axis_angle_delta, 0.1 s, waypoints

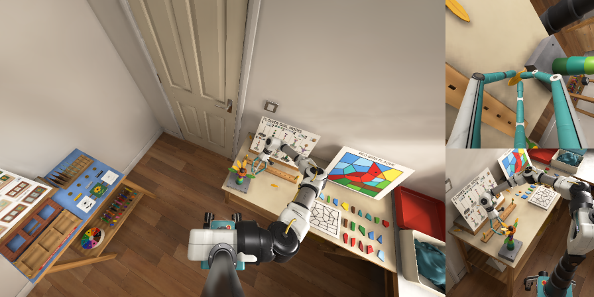R 463 -243 44, -46 33 -82, 17 94 28, 15, tips 0 -16 199, 6 4 196, -15 10 199. Base. Camera 52 -8 1156, 49 1 -87, 2 -100 -1

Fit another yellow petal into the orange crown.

position: 0.0 0.1 2.0; rotation: 0.60 -0.09 0.79 0.8; gripper: 0.1; thumb: 0.0 0.7 -0.2; index: 0.0 0.0 0.0; middle: 0.6 -0.9 -0.3
base: 0.0 0.0 0.0
